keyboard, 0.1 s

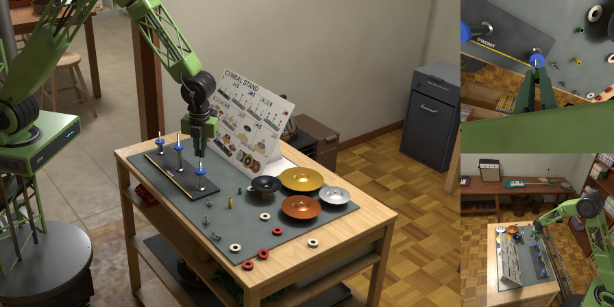R -93 895 1523, 0 100 0, 96 0 -27, 11. Base. Camera 1805, 0 50 87, 100 0 0

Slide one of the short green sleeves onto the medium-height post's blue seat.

> a1 f3 x4
